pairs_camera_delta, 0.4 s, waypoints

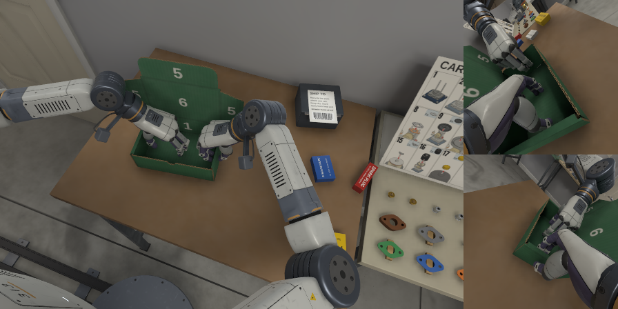R -45 6 770, -4 47 88, -98 -19 6, 11, tips 15 33 123, 23 58 123, 6 58 122, -11 44 56, -22 42 51. L -180 -19 807, 1 48 88, -98 -19 11, 63, tips 14 -8 124, 23 -85 126, 6 -86 125, -10 -41 65, -21 -39 58. Camera 1513, 1 -49 -87

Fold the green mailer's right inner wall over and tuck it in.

R: position x=+1 y=+13 z=+20 rotation rx=-1.3 ry=-0.8 rz=+1.0 grip=-10 thumb thumb_x=+1 thumb_y=+9 thumb_z=-2 index index_x=+0 index_y=+0 index_z=+0 middle middle_x=+0 middle_y=+2 middle_z=+1 ring ring_x=+0 ring_y=-1 ring_z=+0 little little_x=+1 little_y=+0 little_z=+0 | L: position x=-1 y=+5 z=+11 rotation rx=-1.1 ry=-0.2 rz=+0.4 grip=-1 thumb thumb_x=+0 thumb_y=+0 thumb_z=+0 index index_x=+0 index_y=+1 index_z=-1 middle middle_x=+0 middle_y=+0 middle_z=+0 ring ring_x=+0 ring_y=+1 ring_z=-1 little little_x=+0 little_y=+0 little_z=+0
